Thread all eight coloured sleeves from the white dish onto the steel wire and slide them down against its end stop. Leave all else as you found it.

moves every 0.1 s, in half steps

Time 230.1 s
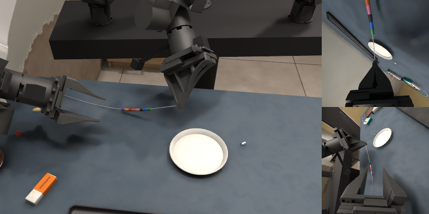C544 R468610363587548510472566430042 L509612367524554419555561557000

R498512507 L495426504487498503500
L495410504487498506500
L497404502485498507500
L498402501485496507500
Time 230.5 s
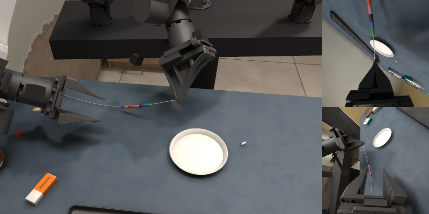C544 R468610363587548510472566430042 L508608368523552418555562555000

L500410500484496505500
L501422504
L502426506487498503500
L502426506487498503500
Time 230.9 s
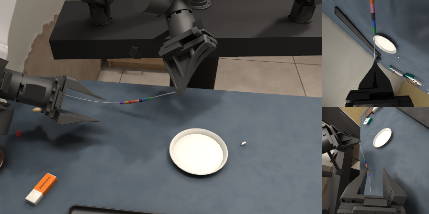C544 R468610363587548510472566430042 L508604369524550417555564554000

L502422506487498503500
L504424505
L503428507489498499500
L503432507489498499500
